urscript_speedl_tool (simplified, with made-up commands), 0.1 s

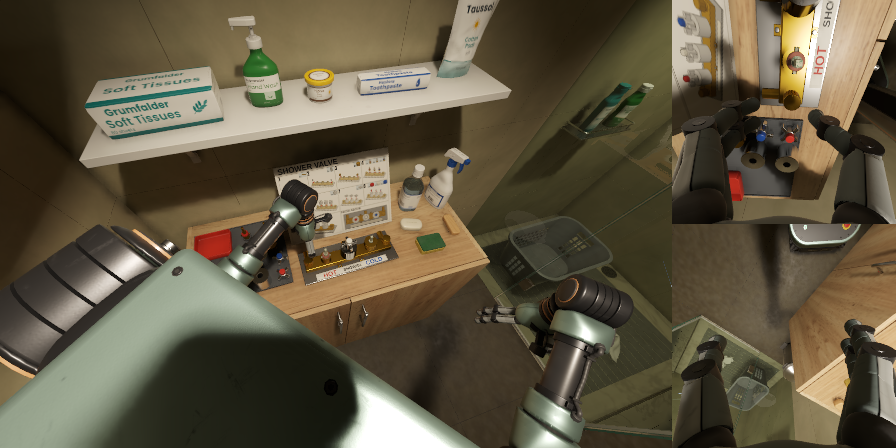R 435 648 137, 0 100 0, -85 0 53, 126, tips 0 -75 146, 12 74 147, -12 74 147. L -90 687 410, 0 100 0, 31 0 -95, 53, tips 0 36 145, 12 -34 146, -12 -34 146. Base. Head 32 54. Camera 1661, 0 81 59, 100 0 0

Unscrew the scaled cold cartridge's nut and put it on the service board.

right: speedl(in_tool([0.000, 0.000, 0.000, 0.00, 0.00, 0.00]), a=5)
right: rq_move(0)
right: set_thumb([0.000, 0.000, 0.000])
right: set_index([0.000, 0.000, 0.000])
right: set_middle([0.000, 0.000, 0.000])
left: speedl(in_tool([0.155, 0.006, -0.026, 0.05, 0.00, 1.19]), a=5)
left: rq_move(147)
left: set_thumb([0.000, 0.000, 0.000])
left: set_index([0.000, 0.000, 0.000])
left: set_middle([0.000, 0.000, 0.000])
set_base([0.000, 0.000, 0.00])
set_head([0.00, 0.00])
